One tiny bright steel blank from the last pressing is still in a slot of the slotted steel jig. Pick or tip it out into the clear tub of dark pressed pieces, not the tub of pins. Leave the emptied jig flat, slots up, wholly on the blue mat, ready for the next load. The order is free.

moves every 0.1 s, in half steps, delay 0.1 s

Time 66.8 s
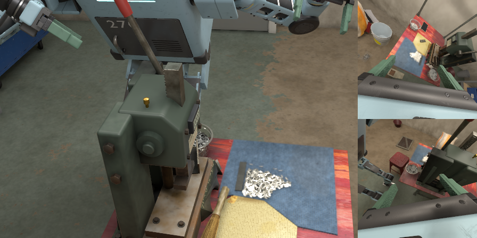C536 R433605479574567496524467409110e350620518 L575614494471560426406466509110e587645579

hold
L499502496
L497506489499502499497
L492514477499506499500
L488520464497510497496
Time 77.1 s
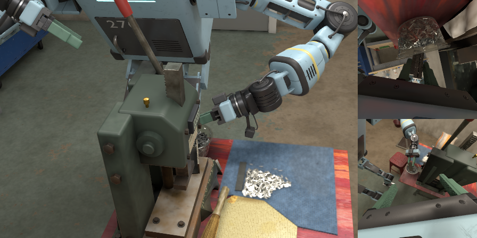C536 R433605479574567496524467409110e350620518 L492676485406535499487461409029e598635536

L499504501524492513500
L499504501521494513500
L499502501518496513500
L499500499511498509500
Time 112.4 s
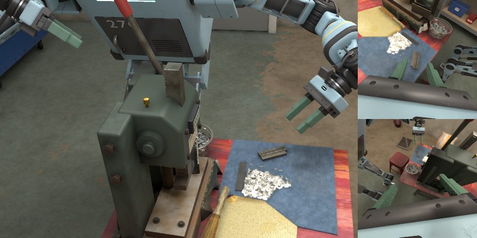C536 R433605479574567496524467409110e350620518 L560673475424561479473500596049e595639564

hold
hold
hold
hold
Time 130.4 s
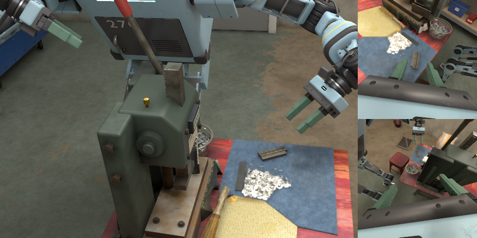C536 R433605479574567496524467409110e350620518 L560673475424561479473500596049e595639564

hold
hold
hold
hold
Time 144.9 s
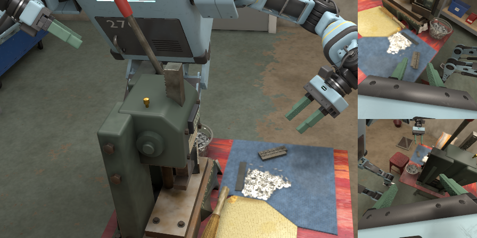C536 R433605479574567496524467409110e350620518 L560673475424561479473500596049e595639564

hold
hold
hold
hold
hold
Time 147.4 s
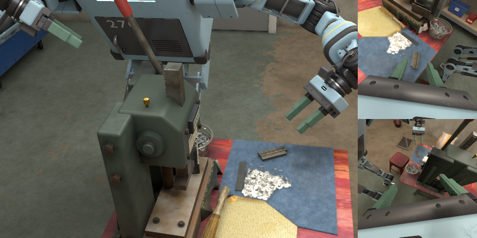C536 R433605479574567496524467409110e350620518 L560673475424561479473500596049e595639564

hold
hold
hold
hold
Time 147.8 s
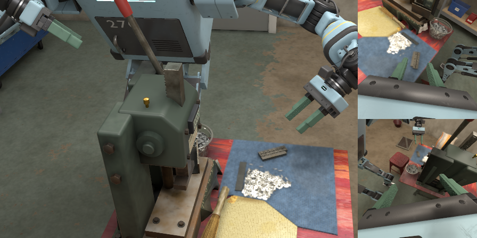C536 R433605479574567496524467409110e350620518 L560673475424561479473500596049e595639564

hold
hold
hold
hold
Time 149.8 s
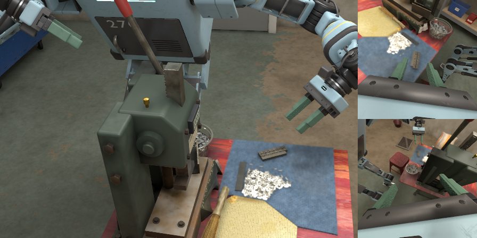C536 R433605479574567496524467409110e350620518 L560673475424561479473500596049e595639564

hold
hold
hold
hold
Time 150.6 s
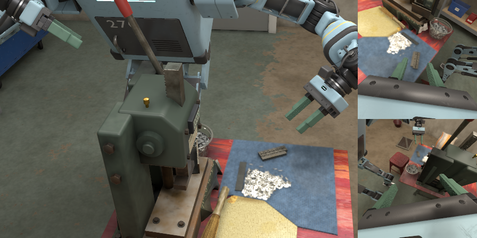C536 R433605479574567496524467409110e350620518 L560673475424561479473500596049e595639564

hold
hold
hold
hold
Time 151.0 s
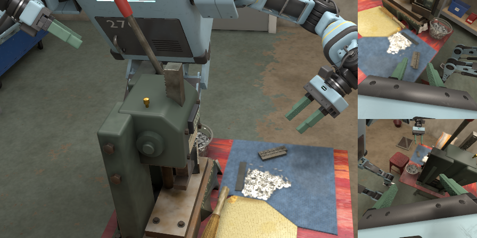C536 R433605479574567496524467409110e350620518 L560673475424561479473500596049e595639564

hold
hold
hold
hold
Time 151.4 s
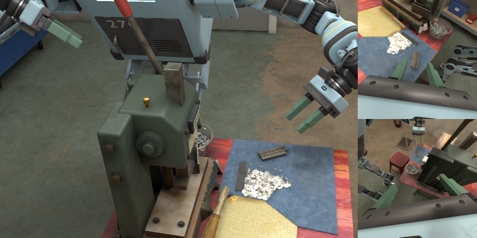C536 R433605479574567496524467409110e350620518 L560673475424561479473500596049e595639564

hold
hold
hold
hold
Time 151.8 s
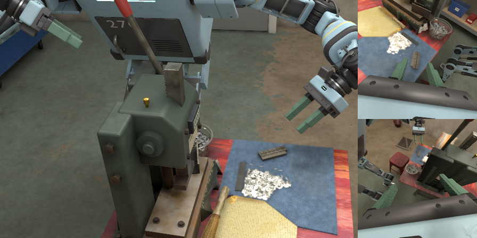C536 R433605479574567496524467409110e350620518 L560673475424561479473500596049e595639564

hold
hold
hold
hold
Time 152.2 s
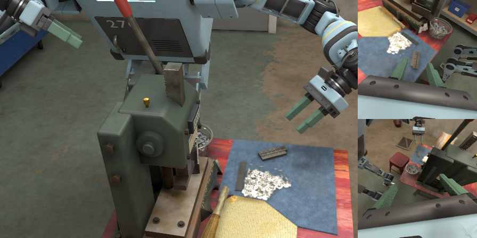C536 R433605479574567496524467409110e350620518 L560673475424561479473500596049e595639564

hold
hold
hold
hold
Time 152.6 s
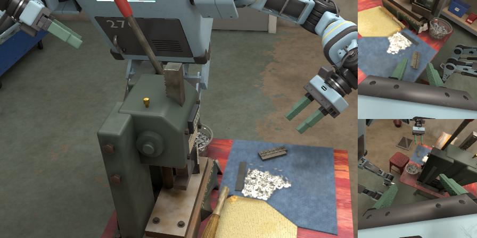C536 R433605479574567496524467409110e350620518 L560673475424561479473500596049e595639564

hold
hold
hold
hold
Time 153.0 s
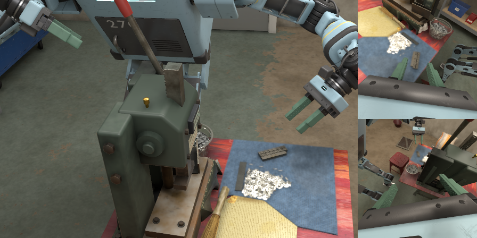C536 R433605479574567496524467409110e350620518 L560673475424561479473500596049e595639564

hold
hold
hold
hold
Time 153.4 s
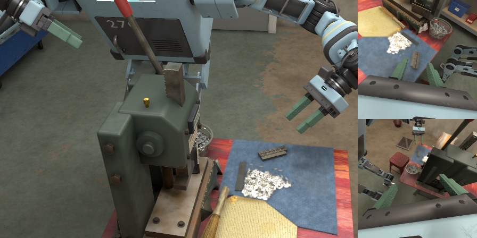C536 R433605479574567496524467409110e350620518 L560673475424561479473500596049e595639564

hold
hold
hold
hold
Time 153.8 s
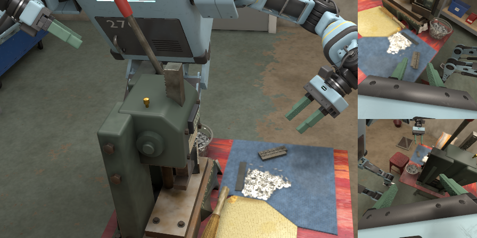C536 R433605479574567496524467409110e350620518 L560673475424561479473500596049e595639564

hold
hold
hold
hold
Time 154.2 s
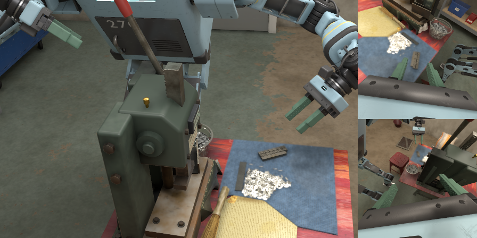C536 R433605479574567496524467409110e350620518 L560673475424561479473500596049e595639564

hold
hold
hold
hold
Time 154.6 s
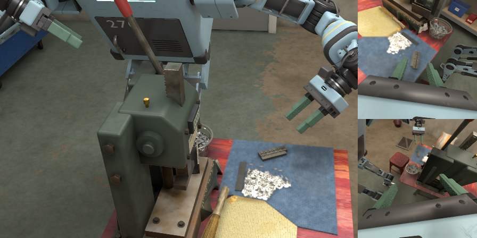C536 R433605479574567496524467409110e350620518 L560673475424561479473500596049e595639564

hold
hold
hold
hold
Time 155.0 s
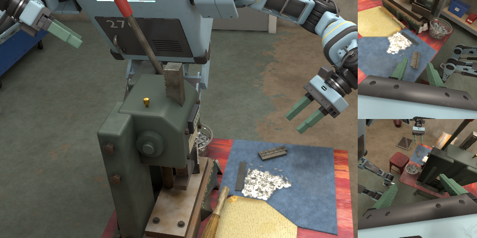C536 R433605479574567496524467409110e350620518 L560673475424561479473500596049e595639564

hold
hold
hold
hold
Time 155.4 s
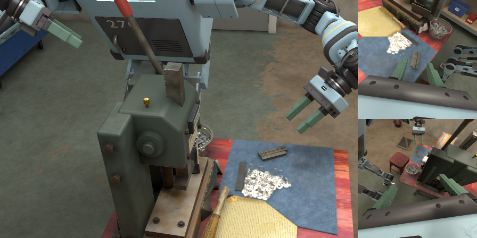C536 R433605479574567496524467409110e350620518 L560673475424561479473500596049e595639564

hold
hold
hold
hold
hold
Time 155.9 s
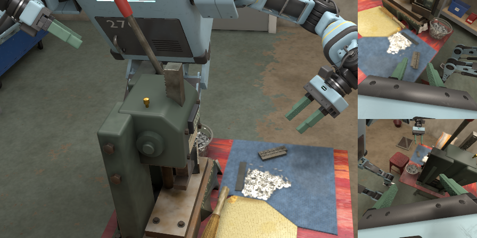C536 R433605479574567496524467409110e350620518 L560673475424561479473500596049e595639564

hold
hold
hold
hold
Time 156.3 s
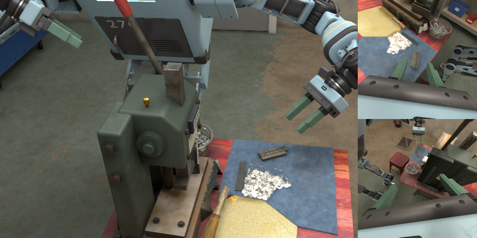C536 R433605479574567496524467409110e350620518 L560673475424561479473500596049e595639564

hold
hold
hold
hold
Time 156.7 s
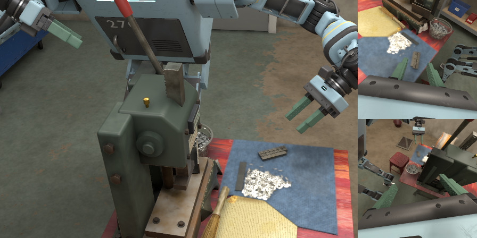C536 R433605479574567496524467409110e350620518 L560673475424561479473500596049e595639564

hold
hold
hold
hold
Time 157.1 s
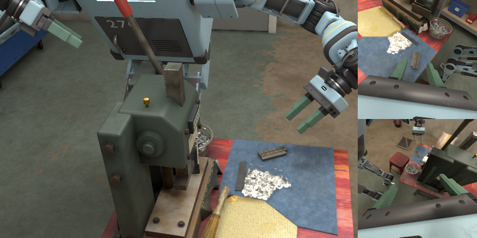C536 R433605479574567496524467409110e350620518 L560673475424561479473500596049e595639564

hold
hold
hold
hold
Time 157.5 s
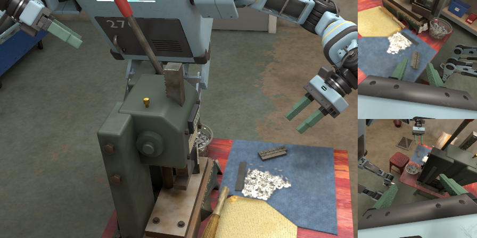C536 R433605479574567496524467409110e350620518 L560673475424561479473500596049e595639564

hold
hold
hold
hold
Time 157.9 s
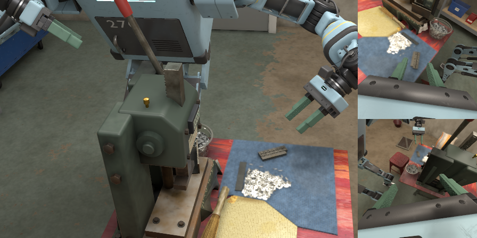C536 R433605479574567496524467409110e350620518 L560673475424561479473500596049e595639564

hold
hold
hold
hold
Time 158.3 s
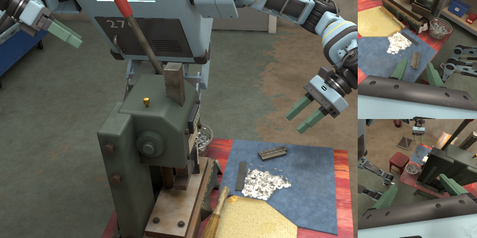C536 R433605479574567496524467409110e350620518 L560673475424561479473500596049e595639564

hold
hold
hold
hold
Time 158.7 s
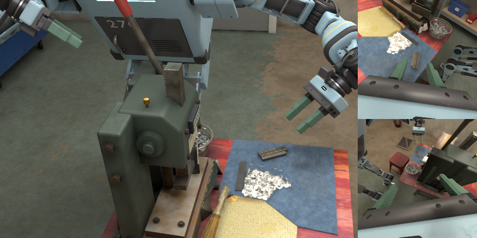C536 R433605479574567496524467409110e350620518 L560673475424561479473500596049e595639564

hold
hold
hold
hold
hold
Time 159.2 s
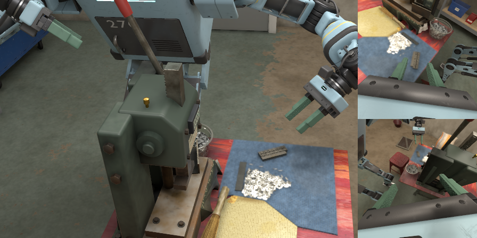C536 R433605479574567496524467409110e350620518 L560673475424561479473500596049e595639564

hold
hold
hold
hold
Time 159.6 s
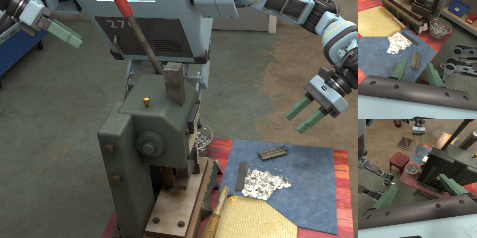C536 R433605479574567496524467409110e350620518 L560673475424561479473500596049e595639564

hold
hold
hold
hold
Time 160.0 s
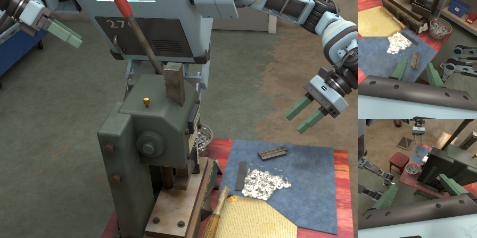C536 R433605479574567496524467409110e350620518 L560673475424561479473500596049e595639564

hold
hold
hold
hold
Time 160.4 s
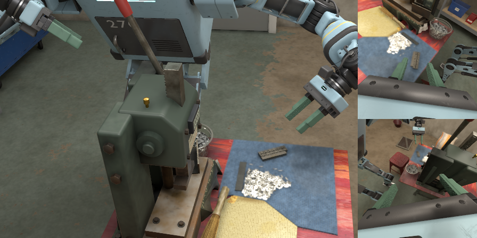C536 R433605479574567496524467409110e350620518 L560673475424561479473500596049e595639564

hold
hold
hold
hold
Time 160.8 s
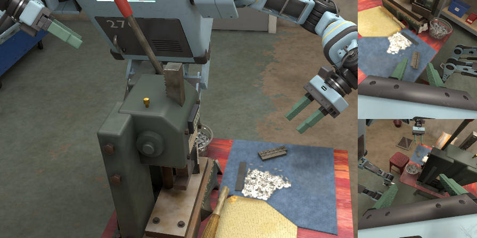C536 R433605479574567496524467409110e350620518 L560673475424561479473500596049e595639564

hold
hold
hold
hold
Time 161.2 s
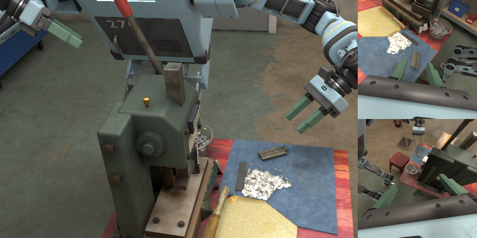C536 R433605479574567496524467409110e350620518 L560673475424561479473500596049e595639564

hold
hold
hold
hold
hold
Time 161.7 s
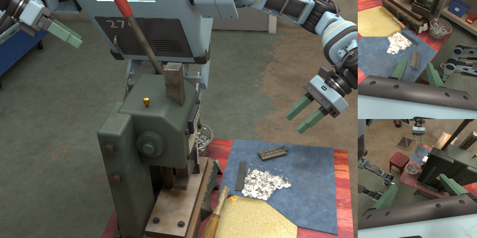C536 R433605479574567496524467409110e350620518 L560673475424561479473500596049e595639564

hold
hold
hold
hold
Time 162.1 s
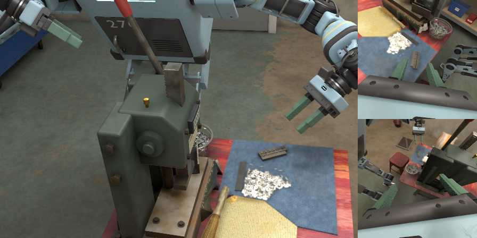C536 R433605479574567496524467409110e350620518 L560673475424561479473500596049e595639564

hold
hold
hold
hold
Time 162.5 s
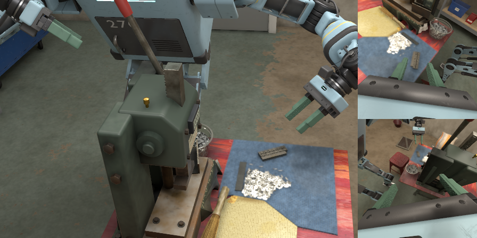C536 R433605479574567496524467409110e350620518 L560673475424561479473500596049e595639564

hold
hold
hold
hold
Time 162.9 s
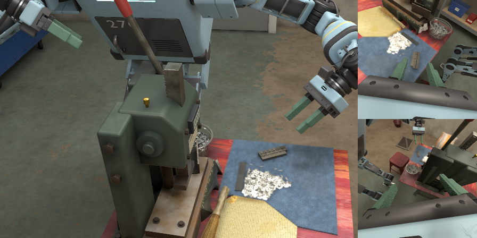C536 R433605479574567496524467409110e350620518 L560673475424561479473500596049e595639564

hold
hold
hold
hold
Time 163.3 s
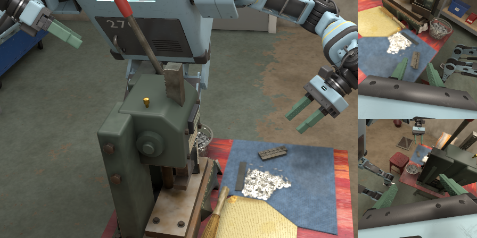C536 R433605479574567496524467409110e350620518 L560673475424561479473500596049e595639564

hold
hold
hold
hold
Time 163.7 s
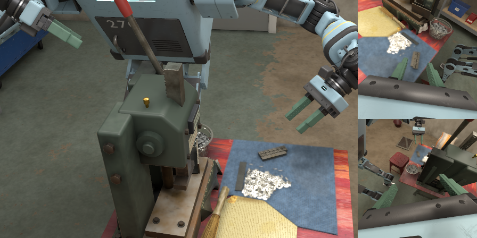C536 R433605479574567496524467409110e350620518 L560673475424561479473500596049e595639564

hold
hold
hold
hold
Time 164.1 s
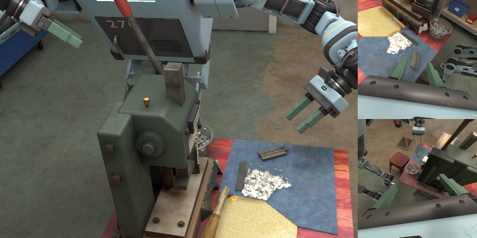C536 R433605479574567496524467409110e350620518 L560673475424561479473500596049e595639564

hold
hold
hold
hold
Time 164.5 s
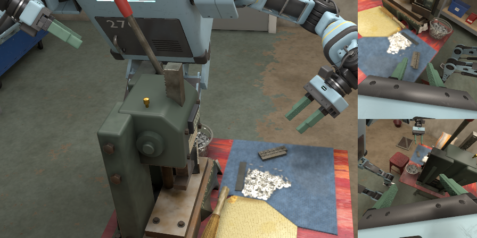C536 R433605479574567496524467409110e350620518 L560673475424561479473500596049e595639564

hold
hold
hold
hold
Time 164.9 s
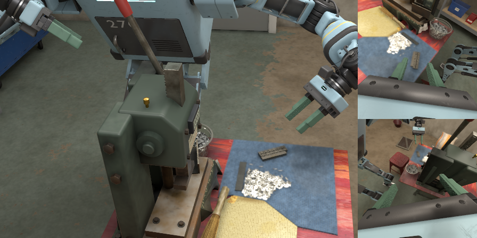C536 R433605479574567496524467409110e350620518 L560673475424561479473500596049e595639564

hold
hold
hold
hold
